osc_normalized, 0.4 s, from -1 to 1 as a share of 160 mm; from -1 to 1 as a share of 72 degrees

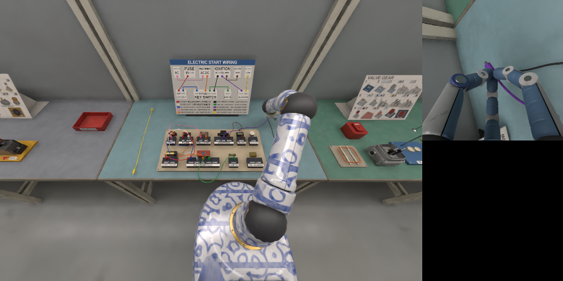R 709 -281 88, 50 -50 -71, -35 63 -69, 2, tips 0 -8 147, 8 5 145, -8 4 145. Base. Head 0 55. Camera 12 151 770, 57 0 -82, 0 -100 0

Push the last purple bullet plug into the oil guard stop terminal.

[-0.529, 0.276, 0.086, 0.310, 0.012, -0.125, 1.00, 0.000, -0.024, -0.007, 0.000, 0.000, 0.000, 0.000, 0.000, 0.000, 0.000, 0.000, 0.000, 0.000, 0.000]
